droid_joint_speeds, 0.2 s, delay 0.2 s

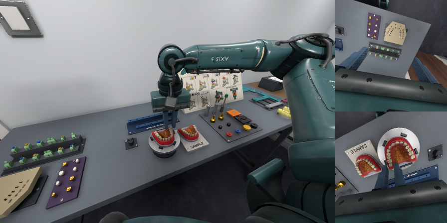R joints 122 44 -104 116 -66 88 -101, 377 -155 87, -1 0 -100, 17 98 0, 15. L joints -15 139 41 95 139 -98 34, 380 268 257, 0 0 -100, 0 100 0, 110. Torso joints 261. Base. Head -23 35. Camera 110 -34 346, 75 -32 -57, -39 -92 0

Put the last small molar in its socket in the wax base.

[0.35, -0.07, 0.19, -0.22, 0.43, 0.37, -0.03, 0.64, -0.01, 0.00, 0.00, 0.00, 0.00, 0.01, 0.00, 0.00, 0.002, 0.000, 0.000, 0.00, 0.00, 0.00]
